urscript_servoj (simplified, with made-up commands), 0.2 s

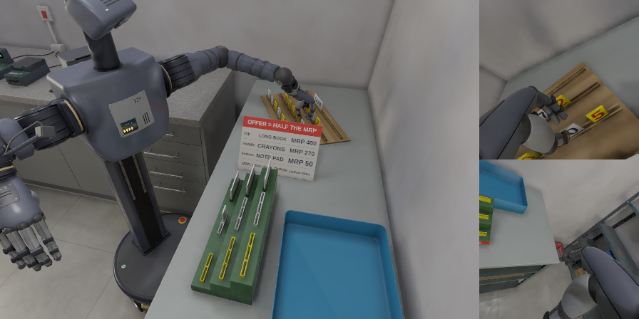R joints 115 94 -80 137 85 -93 52, 369 -360 1155, 0 0 -100, 98 -17 0, 96, tips 15 -12 123, 21 106 124, 4 106 125, -13 107 122, -28 104 102. L joints 117 114 -121 104 48 -62 54, 351 664 936, 1 1 -100, -61 -79 -2, 16, tips 15 -32 125, 24 -62 125, 6 -62 125, -10 -40 66, -21 -39 59. Torso joints 712. Base. Camera 884 -344 1641, -51 55 -66, 74 67 -1
right: servoj([2.0013, 1.6348, -1.3910, 2.3968, 1.4812, -1.6145, 0.9028])
right: rq_move(0)
right: set_thumb([0.015, -0.012, 0.123])
right: set_index([0.021, 0.106, 0.124])
right: set_middle([0.004, 0.106, 0.125])
right: set_ring([-0.013, 0.107, 0.122])
right: set_little([-0.028, 0.104, 0.102])
left: servoj([2.0405, 1.9907, -2.1086, 1.8213, 0.8418, -1.0822, 0.9493])
left: rq_move(213)
left: set_thumb([0.015, -0.032, 0.125])
left: set_index([0.024, -0.062, 0.125])
left: set_middle([0.006, -0.062, 0.125])
left: set_ring([-0.010, -0.040, 0.066])
left: set_little([-0.021, -0.039, 0.059])
set_torso([0.712])
set_base([0.000, 0.000, 0.0000])

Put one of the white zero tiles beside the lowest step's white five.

left: servoj([2.0296, 1.9784, -2.1716, 1.7987, 0.8163, -1.0201, 0.9930])
left: set_middle([0.006, -0.061, 0.125])
left: set_little([-0.021, -0.039, 0.060])
set_base([0.000, 0.000, -0.0003])
